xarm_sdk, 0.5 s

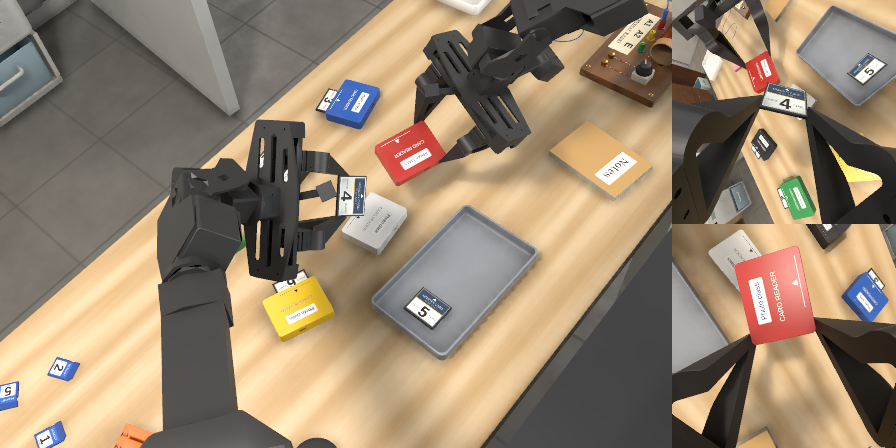R 448 -126 87, 38 27 -88, 90 -30 30, 54. L 445 49 160, -4 -73 -69, -40 64 -66, 42. Camera 81 352 790, 44 -36 -82, -74 -66 -11
right.set_servo_cartesian([447.9, -125.8, 87.1, 161.1, -21.1, 78.6])
right.set_gripper_position(700)
left.set_servo_cartesian([445.2, 49.3, 159.8, -136.2, -18.1, -164.8])
left.set_gripper_position(539)

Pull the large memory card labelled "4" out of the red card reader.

right.set_servo_cartesian([457.4, -146.2, 71.7, 172.7, -26.6, 58.6])
right.set_gripper_position(571)
left.set_servo_cartesian([445.3, 49.3, 160.5, -136.2, -18.1, -164.9])
left.set_gripper_position(410)
